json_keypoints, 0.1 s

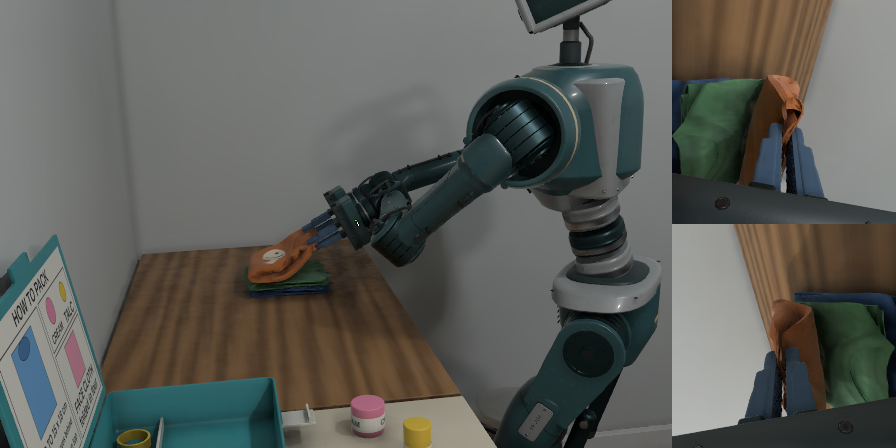R 637 -34 115, 69 56 -46, -36 -28 -89, 6. L 565 55 114, 70 56 -45, 35 28 89, 6. Base. Camera -339 1463 579, 50 -83 -24, -86 -51 -3
{"right": {"points": [553.5, -101.1, 169.3, 641.5, -30.6, 126.3, 632.1, -37.8, 103.1]}, "left": {"points": [481.4, -11.3, 168.2, 569.9, 59.1, 125.8, 560.5, 51.7, 102.3]}, "base": [0.0, 0.0, 0.000]}

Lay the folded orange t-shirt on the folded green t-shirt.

{"right": {"points": [551.9, -103.1, 164.3, 639.8, -32.6, 121.3, 631.3, -39.1, 99.8]}, "left": {"points": [479.8, -13.3, 162.2, 568.1, 57.0, 119.6, 559.8, 50.5, 98.3]}}
